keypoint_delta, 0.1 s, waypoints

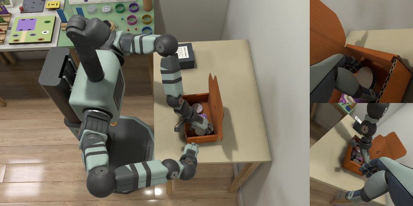R 67 1193 380, -2 100 4, 33 -3 94, 55, tips 13 6 105, 17 73 105, 4 74 106, -10 74 102. L 141 1334 548, 0 100 -1, -96 0 26, 68, tips 12 1 105, 18 -80 105, 3 -80 105, -10 -80 102. Base. Camera 2155, -5 88 47, 100 5 0

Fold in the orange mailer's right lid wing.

R568509467437492580479469565t500499499i500500500m500500500r500500500 L501474499495501502504501499t500501500i500500500m500500500r500499500 B500500500
